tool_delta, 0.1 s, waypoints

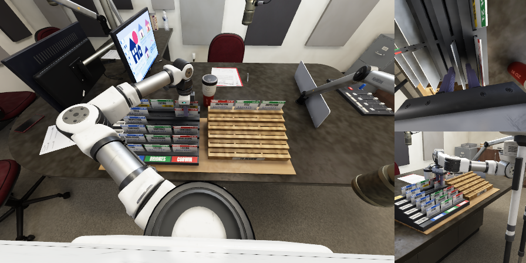R -56 480 501, 0 100 0, 2 0 100, 26. Base. Head 2 52. Camera 633, 0 79 61, 100 0 0

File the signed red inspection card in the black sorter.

R500500478500499500501 B500500500 E499500
